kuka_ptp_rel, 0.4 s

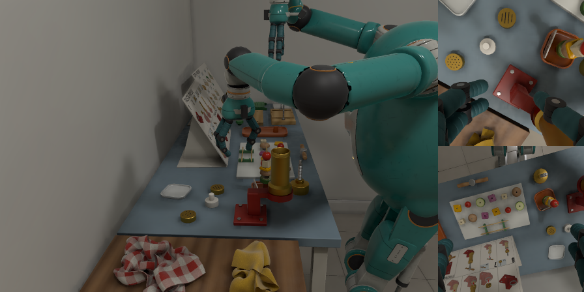R joints 106 38 -49 96 108 -115 -2, 371 -32 412, 0 0 -100, 0 100 0, 126, tips 0 -75 146, 12 74 147, -12 74 147. L joints 70 72 -53 111 -90 88 -87, 438 251 196, 6 -9 -99, -78 -63 0, 50, tips 0 34 145, 12 -33 146, -12 -33 146. Torso joints 484. Base. Camera 211 1127 544, 28 -89 -35, -96 -29 -4

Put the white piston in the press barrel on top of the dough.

R: PTP_REL {A1 0.02, A2 0.01, A3 0.02, A4 0.08, A5 0.04, A6 0.01, A7 0.09}
L: PTP_REL {A1 1.74, A2 -12.77, A3 -5.94, A4 -19.29, A5 -6.76, A6 0.00, A7 -7.77}
L: GRIP(50.8)
